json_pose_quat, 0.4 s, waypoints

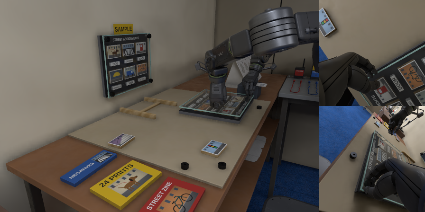R 360 -135 57, -1 -2 -100, 23 97 -2, 14, tips 12 27 104, 20 53 105, 5 55 105, -8 34 48, -18 33 44. L 429 207 100, 13 -79 -60, 15 -59 80, 14, tips 13 -26 104, 20 -52 105, 6 -53 106, -8 -34 55, -18 -33 50. Base. Camera 133 1095 394, 51 -79 -32, -84 -54 -2
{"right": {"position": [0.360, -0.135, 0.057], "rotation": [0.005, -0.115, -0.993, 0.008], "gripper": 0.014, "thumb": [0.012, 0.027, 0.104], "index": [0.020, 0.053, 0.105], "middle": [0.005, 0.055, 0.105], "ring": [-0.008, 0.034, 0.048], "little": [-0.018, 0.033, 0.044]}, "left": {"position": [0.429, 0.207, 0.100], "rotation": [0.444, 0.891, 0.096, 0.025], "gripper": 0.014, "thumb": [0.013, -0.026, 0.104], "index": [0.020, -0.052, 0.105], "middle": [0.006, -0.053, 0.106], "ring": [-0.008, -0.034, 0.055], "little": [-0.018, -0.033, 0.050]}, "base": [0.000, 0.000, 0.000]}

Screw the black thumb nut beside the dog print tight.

{"right": {"position": [0.361, -0.135, 0.058], "rotation": [0.002, -0.421, -0.907, 0.001], "gripper": 0.000, "thumb": [0.013, 0.031, 0.103], "index": [0.019, 0.051, 0.105], "middle": [0.005, 0.052, 0.104], "little": [-0.018, 0.034, 0.043]}, "left": {"ring": [-0.009, -0.034, 0.055]}}
